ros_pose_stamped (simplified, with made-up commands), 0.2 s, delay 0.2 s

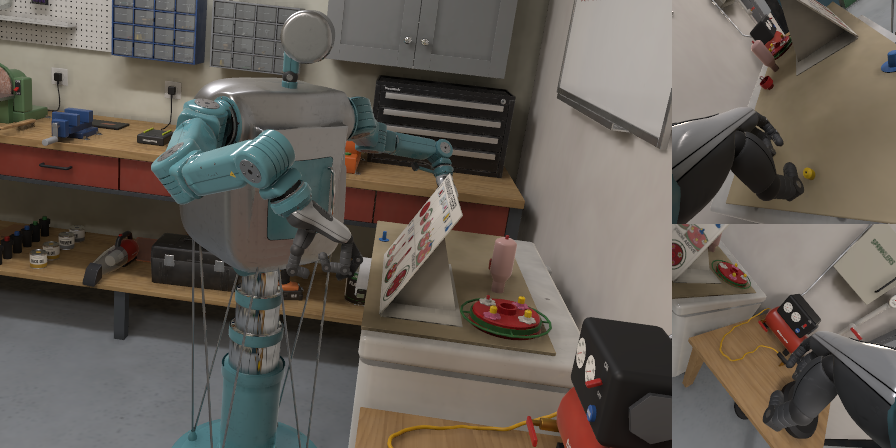R 601 -379 261, 0 0 -100, 61 79 0, 26, tips 16 18 107, 16 75 108, 6 44 74. L 60 696 64, 0 -1 -100, -93 36 -1, 18, tips 17 -23 107, 17 -70 108, 6 -43 74. Base. Camera 1337 -1129 682, -66 69 -29, 70 71 10
right_pose: {position: {x: 0.6008, y: -0.3789, z: 0.2609}, orientation: {x: 0.325, y: 0.946, z: 0.002, w: 0.001}}
right_gripper: {position: 0.0260}
right_thumb: {thumb_x: 0.0162, thumb_y: 0.0185, thumb_z: 0.1067}
right_index: {index_x: 0.0162, index_y: 0.0753, index_z: 0.1079}
right_middle: {middle_x: 0.0065, middle_y: 0.0438, middle_z: 0.0738}
left_pose: {position: {x: 0.0605, y: 0.6959, z: 0.0636}, orientation: {x: 0.564, y: -0.826, z: 0.006, w: 0.002}}
left_gripper: {position: 0.0182}
left_thumb: {thumb_x: 0.0171, thumb_y: -0.0234, thumb_z: 0.1067}
left_index: {index_x: 0.0171, index_y: -0.0700, index_z: 0.1075}
left_middle: {middle_x: 0.0064, middle_y: -0.0432, middle_z: 0.0740}
base: {forward: 0.0000, left: 0.0000, turn_left: 0.000}

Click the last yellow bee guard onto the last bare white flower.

right_pose: {position: {x: 0.6009, y: -0.3789, z: 0.2608}, orientation: {x: 0.325, y: 0.946, z: 0.001, w: 0.001}}
right_gripper: {position: 0.0258}
right_thumb: {thumb_x: 0.0161, thumb_y: 0.0186, thumb_z: 0.1067}
right_index: {index_x: 0.0159, index_y: 0.0754, index_z: 0.1079}
right_middle: {middle_x: 0.0065, middle_y: 0.0438, middle_z: 0.0739}
left_pose: {position: {x: 0.0486, y: 0.7060, z: 0.0391}, orientation: {x: 0.568, y: -0.823, z: -0.001, w: 0.003}}
left_gripper: {position: 0.0184}
left_thumb: {thumb_x: 0.0169, thumb_y: -0.0231, thumb_z: 0.1066}
left_index: {index_x: 0.0170, index_y: -0.0705, index_z: 0.1075}
left_middle: {middle_x: 0.0057, middle_y: -0.0431, middle_z: 0.0742}
